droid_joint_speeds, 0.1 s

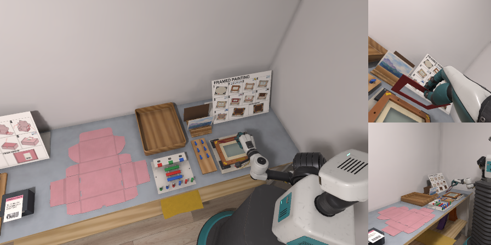R joints -38 19 129 -63 -67 84, 273 -412 162, 35 -55 -76, 46 -60 65, 0, tips 15 39 124, 24 50 126, 7 51 124, -10 42 56, -22 42 51. Torso joints 371. Base. Camera 385 362 1292, 15 -55 -82, -94 -34 6

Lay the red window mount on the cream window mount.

[-0.27, -0.04, -0.19, -0.51, 0.10, 0.56, 1.00, 0.000, 0.000, 0.000, 0.000, 0.000, 0.000, 0.000, 0.000, 0.000, 0.000, 0.000, 0.000, 0.000, 0.000, 0.000, 0.000, 0.000, 0.000, 0.00]
